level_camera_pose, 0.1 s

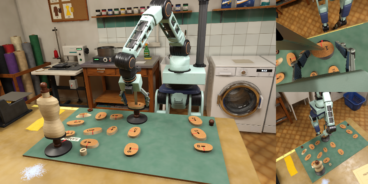R -31 411 915, 11 88 46, 97 1 -24, 105. Base. Camera 517, -2 36 93, 100 5 0
R492603479511588546597501476105 B500500500

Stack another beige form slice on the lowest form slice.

R492601477
